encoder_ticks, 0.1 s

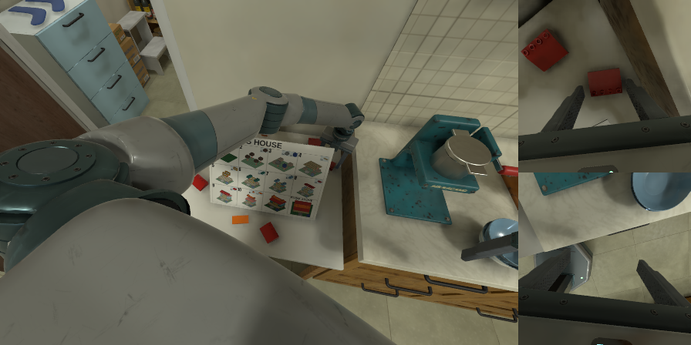R joints 122 65 -136 131 89 -69 61, 443 -360 310, 0 0 -100, 0 -100 0, 128. L joints 66 7 -93 44 77 -68 41, 723 84 36, 0 0 -100, 1 -100 0, 80. Torso joints 830. Base. Head 34 58. Camera 113 36 800, 43 30 -85, 56 -83 0
3437,2782,497,3535,3061,1267,2743,128,2795,2130,987,2550,2920,1269,2514,80,830,0,0,2048,2436,2710

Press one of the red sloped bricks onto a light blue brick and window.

3437,2782,497,3535,3061,1267,2743,128,2783,2116,990,2516,2917,1282,2496,80,830,0,0,2048,2436,2710
